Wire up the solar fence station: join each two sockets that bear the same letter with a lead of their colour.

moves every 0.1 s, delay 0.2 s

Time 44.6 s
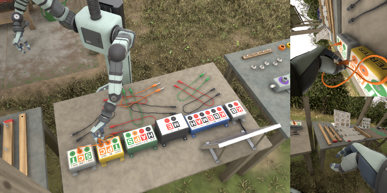C554 R308748516546584471447500415014t512521605i513558605m505536563r491534556e338662548 L436785376519572433595503531004t514473605i513449606m506462553r491464547e465692451

hold
L501500501
L501502501499500501500
L501503501498500502500
L502503502499500503500
L502502502499500503500
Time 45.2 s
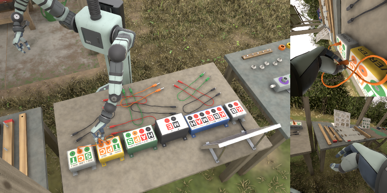C554 R308748516546584471447500415014t512521605i513558605m505536563r491534556e338662548 L436785376518571432595505531004t514473605i513449606m506462553r491464547e466693450

L502502501499500503500
L501502501499500503500t502485495i503515495
L501503501t502482493i503518493
L502504501500500502500t503480492i503520491
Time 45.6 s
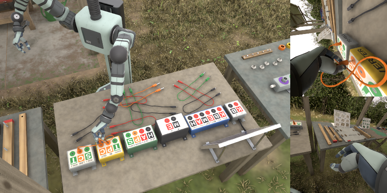C554 R308748516546584471447500415014t512521605i513558605m505536563r491534556e338662548 L436786376515571431595509530004t513472605i513449606m506462553r491464547e468695449

L502505501500500502500t504478491i504522490
L502507501t505477490i503525488
L503508501t504475489i499525487
L503508501
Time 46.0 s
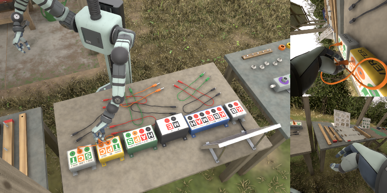C554 R307748516546584471447500415014t512521605i513558605m505536563r491534556e337662548 L435787376513571430594513530002t511471604i517450606m506462553r491464547e468696449

L503508501
L503504500
L502498500500500500500
hold
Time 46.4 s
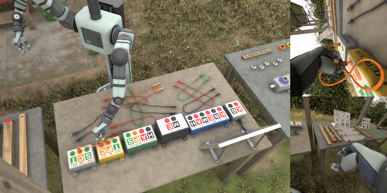C554 R307748516546584471447500415014t512521605i513558605m505536563r491534556e337662548 L436789376513571431595513530002t509472604i513450605m506462553r491464547e468697448

Lt505478491i504523490
Lt504485495i503516494r500499500
Lt504488497i502513496
hold
Lt503492498i501509497m500500502r500501502
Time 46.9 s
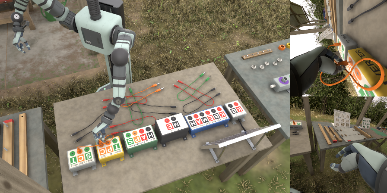C554 R308748516546584471447500415014t512521605i513558605m505536563r491534556e338662548 L436788376513571431595513530003t510472604i514449606m506462553r491464546e468697449

Lt502500499i499501498m499501506r500501504
Lt502505500i499495499r500503506
Lt502506500i499495500m500501507r500501505
Li499495500r500501505
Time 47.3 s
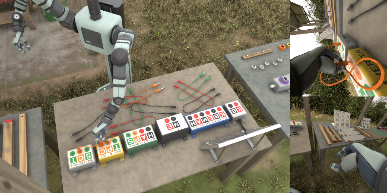C554 R308748516546584471447500415014t512521605i513558605m505536563r491534556e338662548 L436788376513571431595513530005t511473604i513448605m505463556r491464549e468697449

Li500498500
Lt500501500
hold
hold
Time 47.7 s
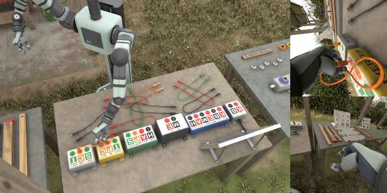C554 R308748516546584471447500415014t512521605i513558605m505536563r491534556e338662548 L436788376513571431595513530012t513478604i513443605m506464562r491466555e469697449

L500499501500500499500t500499500
L500496500502500494500
L499493499504500489500
L499491499505500486500
L499491500505500485500
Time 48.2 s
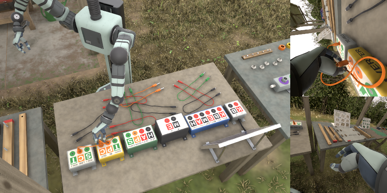C554 R308748516546584471447500415014t512521605i513558605m505536563r491534556e338662548 L436787376519572433595504530011t513478604i513443605m506464562r491466555e465694450

L500491500505500485500
L500492499504500486500
L500495500502500491500
L500498500501500497500
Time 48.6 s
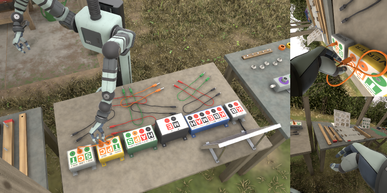C554 R308748516546584471447500415014t512521605i513558605m505536563r491534556e338662548 L436784376534570438594481530011t513477604i513443605m506464562r491466555e456689454

hold
hold
hold
hold
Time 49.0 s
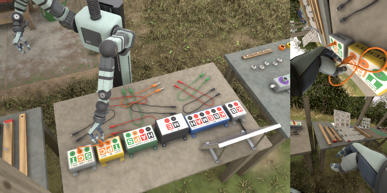C554 R308748516546584471447500415014t512521605i513558605m505536563r491534556e338662548 L436783375536570438593478530011t513477604i513443605m506464562r491466555e455689454

Lt500497500i500503500
Lt500495500i500504500
Li500504500
Lt500495500i500505500
Lt500496500i500505500
Lt500496500i501505500
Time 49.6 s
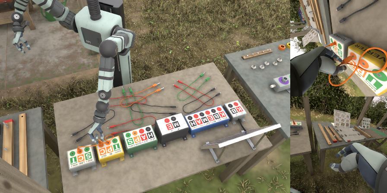C554 R308748516546584471447500415014t512521605i513558605m505536563r491534556e338662548 L436783376536570438593478530005t513473605i513447605m506464562r491466555e455689454

Lt500496500i501505500
Lt500495500i501506500
Lt500500499i501506500
Lt500496499i501506499
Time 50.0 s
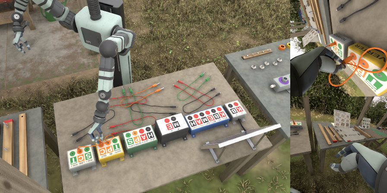C554 R308748516546584471447500415014t512521605i513558605m505536563r491534556e338662548 L436783376536570438593478530000t513469605i513451606m506464562r491466555e455689454

Lt501488496i502513495m500500499r500500499
Lt502481494i503518493m500500497r500500497
Lt502479492i504519491
Lm500500497
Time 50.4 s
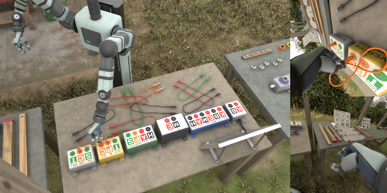C554 R307748516546584471447500415014t512521605i513558605m505536563r491534556e338662548 L435783375536570438593478530000t513469605i514455606m506464561r491466555e455689454

Lt502479492i504518492m500500497r500500498
Lr500500498
hold
Lm500500497r500500498
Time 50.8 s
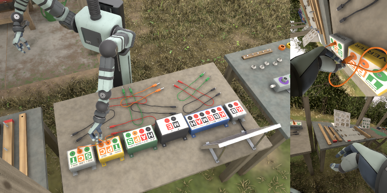C554 R308748516546584471447500415014t512521605i513558605m505536563r491534556e338662548 L436783375536570438593478530000t513466604i513454606m506464557r491466552e455689454

hold
hold
L501502501m500499498r500499498
L501506502
L502510502
